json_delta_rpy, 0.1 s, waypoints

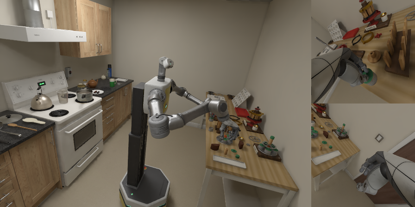R 588 -388 1243, 0 0 -100, 96 30 0, 33, tips 15 26 134, 25 75 135, 7 75 135, -11 43 71. L 591 566 953, 1 1 -100, -67 -74 -2, 5, tips 17 -39 134, 26 -59 135, 7 -62 135, -11 -47 60. Base. Camera 361 -1341 1772, -22 90 -37, 96 28 9

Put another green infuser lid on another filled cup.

{"right": {"position": {"x": 0.3, "y": 0.4, "z": -0.5}, "grip": 0.31, "thumb": {"thumb_x": -0.1, "thumb_y": -0.3, "thumb_z": 0.0}, "index": {"index_x": 0.0, "index_y": 0.2, "index_z": 0.0}, "middle": {"middle_x": 0.0, "middle_y": 0.1, "middle_z": 0.1}, "ring": {"ring_x": 0.0, "ring_y": 0.1, "ring_z": -0.2}}, "left": {"position": {"x": -20.3, "y": -85.9, "z": 2.7}, "rotation": {"roll": -0.3, "pitch": 0.5, "yaw": 3.5}, "grip": 0.00, "thumb": {"thumb_x": 1.0, "thumb_y": -14.0, "thumb_z": -4.8}, "index": {"index_x": -2.3, "index_y": 6.4, "index_z": -3.1}, "middle": {"middle_x": -0.3, "middle_y": 6.8, "middle_z": -2.9}, "ring": {"ring_x": 0.0, "ring_y": -0.1, "ring_z": 0.0}}, "base": {"forward": 0.1, "left": -0.2, "turn_left": 0.0}}
